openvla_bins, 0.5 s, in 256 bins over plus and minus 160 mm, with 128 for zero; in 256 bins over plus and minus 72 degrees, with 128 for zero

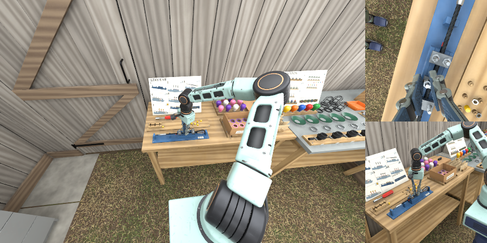R 20 66 824, 0 69 73, -63 -57 54, 14. Base. Camera 725, 0 -69 -73

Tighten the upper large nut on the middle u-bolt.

130 130 127 129 102 99 54 128 128 128
